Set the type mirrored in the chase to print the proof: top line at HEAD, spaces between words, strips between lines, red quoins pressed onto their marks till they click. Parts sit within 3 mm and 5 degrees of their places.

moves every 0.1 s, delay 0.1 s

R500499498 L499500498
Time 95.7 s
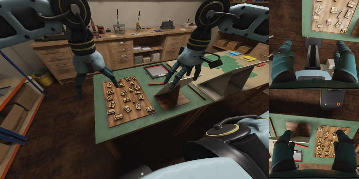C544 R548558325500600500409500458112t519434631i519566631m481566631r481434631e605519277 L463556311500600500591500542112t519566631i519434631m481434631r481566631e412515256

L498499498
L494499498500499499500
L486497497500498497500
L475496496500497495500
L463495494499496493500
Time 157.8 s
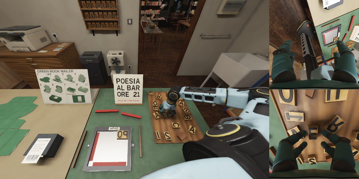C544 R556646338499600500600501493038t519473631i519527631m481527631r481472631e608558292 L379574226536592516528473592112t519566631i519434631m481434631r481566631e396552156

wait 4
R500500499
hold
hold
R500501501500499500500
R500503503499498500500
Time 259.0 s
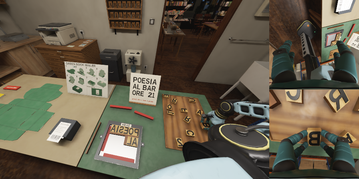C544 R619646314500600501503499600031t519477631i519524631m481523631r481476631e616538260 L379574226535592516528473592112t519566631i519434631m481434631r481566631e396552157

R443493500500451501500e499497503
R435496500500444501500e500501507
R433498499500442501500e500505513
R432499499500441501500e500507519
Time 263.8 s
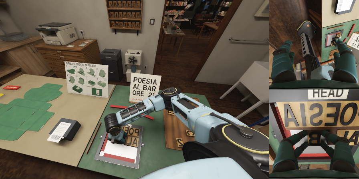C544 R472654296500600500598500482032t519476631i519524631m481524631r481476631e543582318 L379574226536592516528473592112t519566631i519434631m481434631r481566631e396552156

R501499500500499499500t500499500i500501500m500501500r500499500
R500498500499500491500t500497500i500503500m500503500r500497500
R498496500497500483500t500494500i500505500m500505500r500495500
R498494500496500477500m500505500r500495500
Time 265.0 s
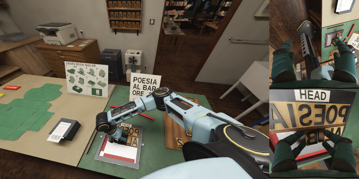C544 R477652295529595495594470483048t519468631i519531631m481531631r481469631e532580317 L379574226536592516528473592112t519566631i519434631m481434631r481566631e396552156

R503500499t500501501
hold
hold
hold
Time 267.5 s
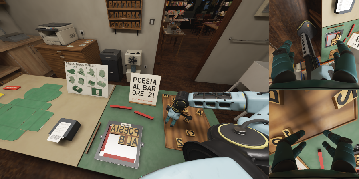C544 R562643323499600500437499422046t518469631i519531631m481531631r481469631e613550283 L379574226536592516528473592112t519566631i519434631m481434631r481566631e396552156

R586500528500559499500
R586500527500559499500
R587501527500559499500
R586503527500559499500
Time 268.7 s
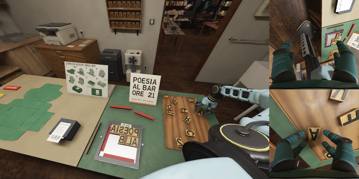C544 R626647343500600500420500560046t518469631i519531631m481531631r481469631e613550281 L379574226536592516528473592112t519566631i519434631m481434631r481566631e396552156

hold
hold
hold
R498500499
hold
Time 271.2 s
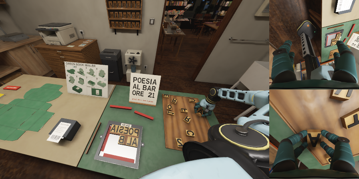C544 R626651343500600500422500562033t519476631i519525631m481524631r481475631e612552283 L379574226536592516528473592112t519566631i519434631m481434631r481566631e396552156

R486480496500499500500e505493485
R467486491500497501500e505492484
R445491484500495501500e505490482
R427493478500493501500
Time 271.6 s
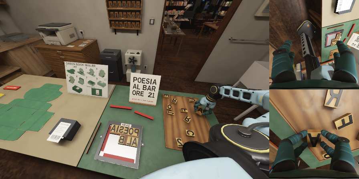C544 R620645341500600500421500561033t519476631i519525631m481524631r481475631e614549278 L379574226535592516528473592112t519566631i519434631m481434631r481566631e395552156

R417495475500493500500
R414497474500493500500
R413499474499493501500
R413500474499492501500
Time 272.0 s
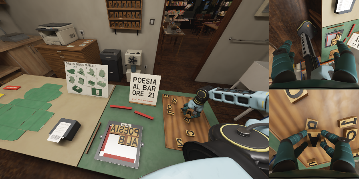C544 R594643334501600501416500554033t519476631i519525631m481524631r481475631e615546274 L379574226535592516528473592112t519566631i519434631m481434631r481566631e396552156

R413500474499492501500
R413500474500492501500
R413500474500493501500
R414500474500493501500
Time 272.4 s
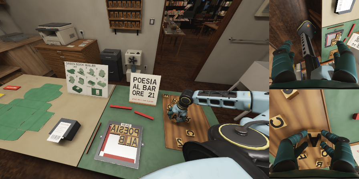C544 R565643326501600501412501547033t519476631i519525631m481524631r481475631e614548280 L379574226535592516528473592112t519566631i519434631m481434631r481566631e396552156

R414499474499493501500
R415499474499492501500e465534551
R415500474500492501500
R415499474500492501500
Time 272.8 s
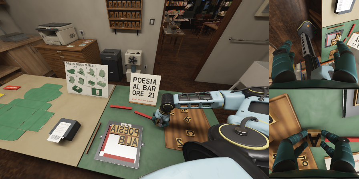C544 R536643317501600500408501539033t519476631i519525631m481524631r481475631e606559295 L379574226535592516528473592112t519566631i519434631m481434631r481566631e396552156

R415500474500493501500
R414499474500493501500
R415499474500492501500e419530536
R415499474500492501500
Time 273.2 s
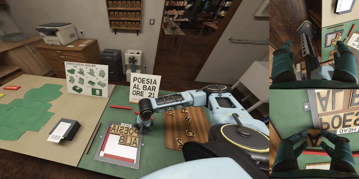C544 R508644309501600500405501531033t519476631i519525631m481524631r481475631e586571312 L379575226535592516528473592112t519566631i519434631m481434631r481566631e396552156

R415501474500492501500
R416503474500493502500
R420506475500493502500
R432507478500494502500
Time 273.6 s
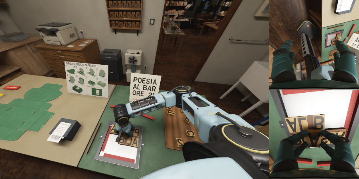C544 R480644301501600500403501523033t519476631i519525631m481524631r481475631e557580319 L379575226535592516528473592112t519566631i519434631m481434631r481566631e396552156

R449506484500495501500
R469504490
hold
hold
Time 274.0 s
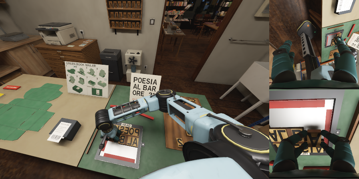C544 R463646296501600500402501518033t519476631i519525631m481524631r481475631e537583317 L379575226536592516528473592112t519566631i519434631m481434631r481566631e397552156

hold
R501500500
R501500499501500501500
Re499497502
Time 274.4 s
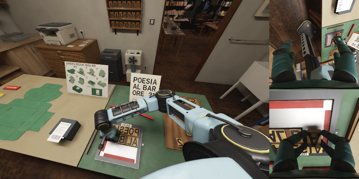C544 R462646296500600500402501518033t519476631i519525631m481524631r481475631e536583316 L379574226536592516528473592112t519566631i519434631m481434631r481566631e396552156

hold
R501499500
hold
R501501500
R502507499499499500500
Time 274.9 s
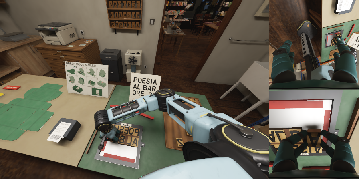C544 R462646296500600501402500518033t519476631i519525631m481524631r481475631e536582317 L379574226536592516528473592112t519566631i519434631m481434631r481566631e396552156

R502514498
R502518498
R502517499500499500500
R502513503
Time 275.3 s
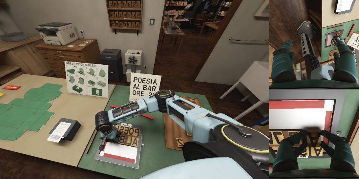C544 R463650295500600500401500517033t519476631i519525631m481524631r481475631e536584316 L379574226536592516528473592112t519566631i519434631m481434631r481566631e396552156

R503509505t500507498i500489497m500489497r500511497
R502505505t500502499i500496499m500496499r500504499
R502502503t500499500i500501500m500501500r500499500
Rt500497500i500503500m500503500r500497500
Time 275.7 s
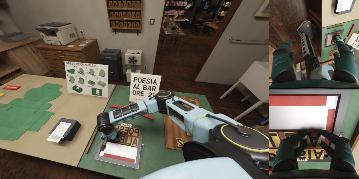C544 R463654297500600500401500517033t519475631i519525631m481525631r481475631e536585315 L379574226536592516528473592112t519566631i519434631m481434631r481566631e396552156

Rt500498500m500502500
hold
R501499500500500499500t500498500i500502500m500502500r500498500
R500498500499501492500
R498496500498501483500t500495500i500504500m500505500r500496500
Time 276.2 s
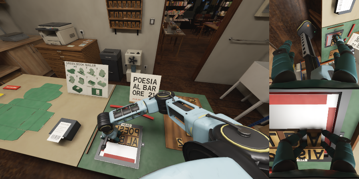C544 R463654297500600500401500517039t519472631i519528631m481527631r481472631e536585315 L379574226536592516528473592112t519566631i519434631m481434631r481566631e396552156

R498494500497501477500
R499493499496500477500i500503500
R505494498497500484500
R511496497
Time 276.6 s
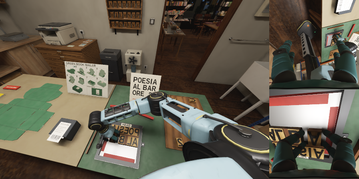C544 R463652297522598496404522517047t518468631i519531631m481531631r481469631e525584312 L379574226536592516528473592112t519566631i519434631m481434631r481566631e397552156

R517498497
R518499497
R515500497
R510500498
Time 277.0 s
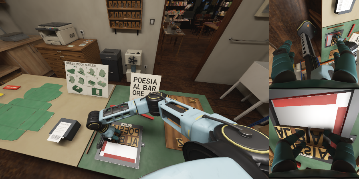C544 R467651296528596495406529517048t518468631i519532631m481532631r481468631e525584312 L380574226536592516528473592112t519566631i519434631m481434631r481566631e396552156

hold
hold
R502499499
hold
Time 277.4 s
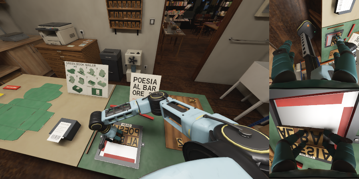C544 R469652296529596495406529517048t519468631i519532631m481532631r481468631e527584313 L379574226536592516528473592112t519566631i519434631m481434631r481566631e397552156

hold
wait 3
R503500500
hold
hold
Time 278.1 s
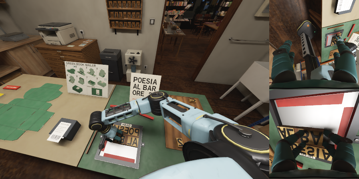C544 R469651296529596495406529517048t518468631i519532631m481532631r481468631e527584313 L379574226536592516528473592112t519566631i519434631m481434631r481566631e397552156

hold
R499499500
R497497500
R497489500501500505500
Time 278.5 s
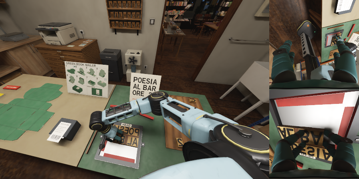C544 R469651296529596495406529517049t519468631i519533631m481533631r481468631e528584313 L379574226536592516528473592112t519566631i519434631m481434631r481566631e397552156

R499480501502500509500
R509479504502501512500t500504500i500494500m500494500r500506500e527490514
R522483509502502511500t500502500i500497500m500498500r500502500
R545488518502504512500t500504499i500494499m500494499r500506499
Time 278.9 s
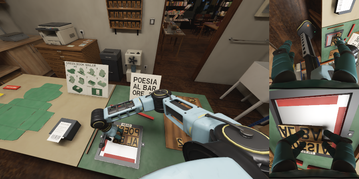C544 R469646297519598497404520517045t518469631i519530631m481530631r481470631e531582316 L379574226536592516528473592112t519566631i519434631m481434631r481566631e397552156

R565490528503506514500t500500501i500501500m500501500r500499500
R579493534503508513500i500501500m500501500
R584496537502509511500t500499501
R584499538501509506500
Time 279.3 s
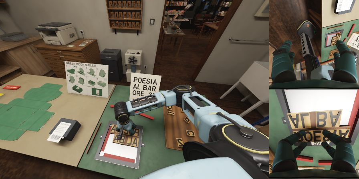C544 R489643306504600500403504525043t518470631i519529631m481530631r481471631e557579319 L379574226536592516528473592112t519566631i519434631m481434631r481566631e396552156

R583500540500509503500e583469473
R581500542500508500500
R580500544500508499500
R579500546500508499500
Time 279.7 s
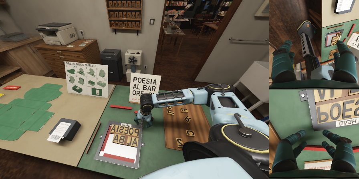C544 R516643320499600500406499534043t518470631i519530631m481530631r481470631e587570311 L379574226536592516528473592112t519566631i519434631m481434631r481566631e396552156

R578500548500509499500
R577500550500509499500
R576500552501509499500
R574499554501509499500
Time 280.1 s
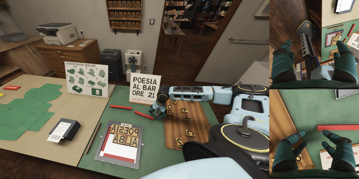C544 R541643336500600499410500543043t518470631i519530631m481530631r481470631e601561300 L379574226536592516528473592112t519566631i519434631m481434631r481566631e396552156

R573500555501509499500
R571501557501509500500
R570503558501508500500
R566505557501508500500
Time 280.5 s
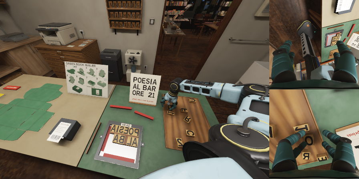C544 R565644354499600499415500552043t518470631i519530631m481530631r481470631e605558296 L379574226536592516528473592112t519566631i519434631m481434631r481566631e396552156

R561507554501507499500
R548508542501506499500e482510519
R533506529501504499500
R518503516
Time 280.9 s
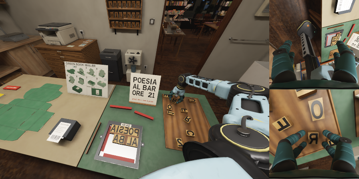C544 R585646371499600499419500558043t518470631i519530631m481530631r481470631e600562301 L379574226536592516528473592112t519566631i519434631m481434631r481566631e396552156

R507501506
hold
hold
hold
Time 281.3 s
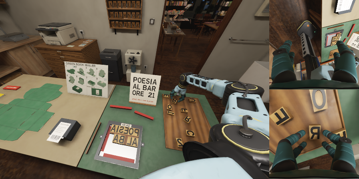C544 R588646374499600500419500559043t518470631i519530631m481530631r481470631e598563304 L379574226536592516528473592112t519566631i519434631m481434631r481566631e396552156

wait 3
R499500499
hold
hold
R499506499500501500500
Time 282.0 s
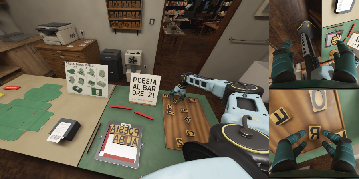C544 R587647374500600500419500559043t518470631i519530631m481530631r481470631e598563304 L379574226536592516528473592112t519566631i519434631m481434631r481566631e396552156

R499512499
R499516499
R499516499t500506499i500495500m500495500r500505500
R499513499
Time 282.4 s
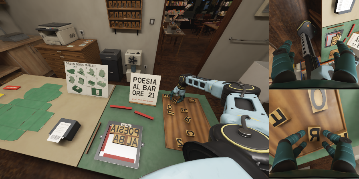C544 R587650374500600500420500560043t518470631i519530631m481530631r481470631e597564305 L379574226536592516528473592112t519566631i519434631m481434631r481566631e396552156

R500509499t500505500
Rt500504500i500495500m500496500r500505500
R500502499t500499500i500495500m500496500r500505500
Rt500501500i500499500m500500501r500500501
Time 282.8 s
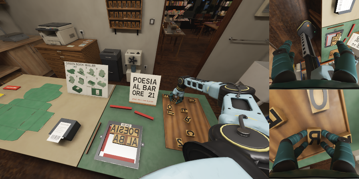C544 R587653374500600500420500560034t518476631i519525631m481525631r481475631e596566305 L379574226536592516528473592112t519566631i519434631m481434631r481566631e396552156

Rt500504499i500494499m500495499r500505499
Rt500509498i500489497m500489497r500511497
Rt500511497i500485495m500485495r500516495
R501496499
R501491499r500514496
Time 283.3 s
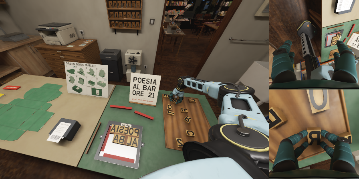C544 R587654374500600500420500560031t519477631i519524631m481524631r481476631e595566305 L379574226536592516528473592112t519566631i519434631m481434631r481566631e396552156

R501483499
R500476499
R496475497500497500500
R488480492500491500500
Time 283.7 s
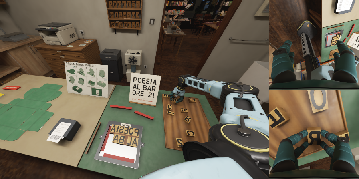C544 R587650374500600500420500560031t519477631i519524631m481524631r481477631e597564304 L379574226536592516528473592112t519566631i519434631m481434631r481566631e396552156

R472487483500478500500
R451491471500463500500
R435494462500450500500
R426496456500443500500
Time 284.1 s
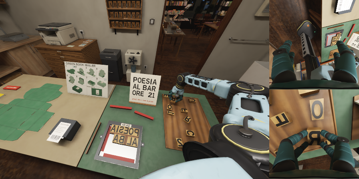C544 R579644369500600500410500543031t519477631i519524631m481524631r481477631e600561301 L379574226536592516528473592112t519566631i519434631m481434631r481566631e396552156

R424498455499440500500
R423499454499440501500e492502509
R423500454499440501500
R424499454499440501500
